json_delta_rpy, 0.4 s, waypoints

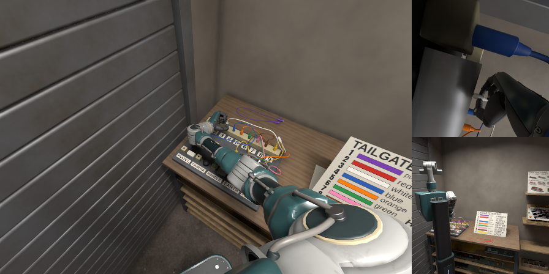R 619 -397 930, -26 -89 -38, 94 -32 11, 0, tips 19 35 106, 19 56 107, 7 45 63, -10 42 56, -22 42 51. Base. Head -25 52. Camera 122 -36 1594, 56 -26 -79, -42 -91 0

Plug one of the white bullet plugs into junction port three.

{"arm": {"position": {"x": -0.7, "y": 1.1, "z": -6.9}, "rotation": {"roll": 0.2, "pitch": 0.1, "yaw": 0.1}, "thumb": {"thumb_x": 1.6, "thumb_y": 17.7, "thumb_z": -10.9}, "index": {"index_x": 3.1, "index_y": -15.3, "index_z": -9.2}, "middle": {"middle_x": 0.0, "middle_y": 0.0, "middle_z": -0.1}, "ring": {"ring_x": -0.5, "ring_y": -0.5, "ring_z": 0.7}, "little": {"little_x": 0.5, "little_y": -0.4, "little_z": 0.3}}, "head": {"pan": 0.1, "tilt": 0.0}}
